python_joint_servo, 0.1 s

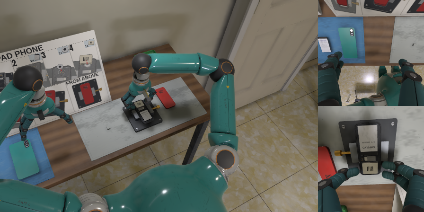R joints 147 61 -82 103 116 -95 -18, 477 -80 38, 0 0 -100, -6 100 0, 46, tips 0 -33 130, 12 30 131, -12 31 131. L joints 166 90 -87 105 -54 115 -34, 417 278 158, 0 0 -100, 0 -100 0, 126, tips 0 75 145, 12 -74 147, -12 -74 147. Torso joints 240. Base. Camera -165 240 1001, 50 -33 -80, -42 -90 10
right.servo_j([2.571, 1.060, -1.432, 1.805, 2.025, -1.651, -0.317])
right.gripper.move(0.046)
right.move_thumb(0.000, -0.033, 0.130)
right.move_index(0.012, 0.030, 0.131)
right.move_middle(-0.012, 0.031, 0.131)
left.servo_j([2.892, 1.576, -1.514, 1.837, -0.941, 2.008, -0.588])
left.gripper.move(0.126)
left.move_thumb(0.000, 0.075, 0.145)
left.move_index(0.012, -0.074, 0.147)
left.move_middle(-0.012, -0.074, 0.147)
torso.move(0.240)
base.move(0.000, 0.000, 0.000)

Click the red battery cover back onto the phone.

right.servo_j([2.578, 1.063, -1.426, 1.796, 2.033, -1.664, -0.323])
right.gripper.move(0.048)
right.move_thumb(0.000, -0.034, 0.130)
right.move_index(0.012, 0.032, 0.131)
right.move_middle(-0.012, 0.032, 0.131)
